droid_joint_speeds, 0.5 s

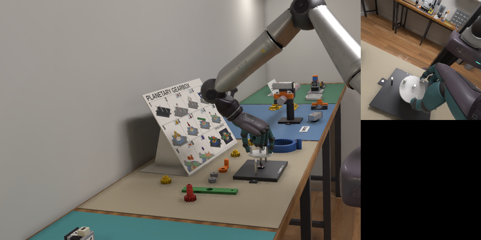R joints 27 47 30 88 143 -92 12, 458 -141 80, 3 -26 -97, -99 -14 1, 37, tips 16 11 124, 14 81 125, 6 45 62, -10 43 56, -22 41 51. Torso joints 683. Camera -91 1127 467, 54 -82 -20, -84 -53 -8

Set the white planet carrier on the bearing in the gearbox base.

[-0.02, 0.10, -0.03, 0.00, -0.04, 0.09, 0.04, 0.77, -0.003, -0.002, 0.000, 0.000, 0.000, 0.000, 0.000, 0.000, 0.000, 0.000, 0.000, 0.000, 0.000, 0.000, 0.000, 0.000]
